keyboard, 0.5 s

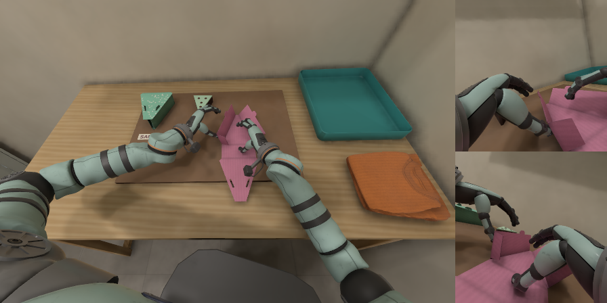R 21 481 388, -53 69 49, 0 -58 81, 65, tips 12 1 102, 18 79 105, 3 79 105. L -56 454 428, 68 65 34, -5 50 -86, 69, tips 12 2 105, 18 -79 105, 4 -79 106. Camera 526, -4 82 57, 100 4 0

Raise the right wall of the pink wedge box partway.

R> z11 L> d4 r1 s3 x3 thumb 2 -2 0
